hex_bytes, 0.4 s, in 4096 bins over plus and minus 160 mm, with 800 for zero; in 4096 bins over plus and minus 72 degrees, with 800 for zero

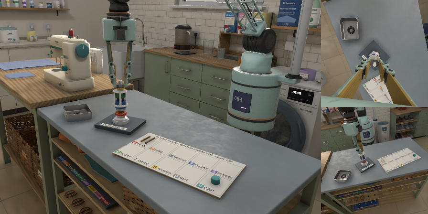R -156 278 1094, 0 100 0, 97 0 26, 32. Camera 477, 1 33 94, 100 -3 0

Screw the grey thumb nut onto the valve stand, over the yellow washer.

7FF8008008008007FCBF7
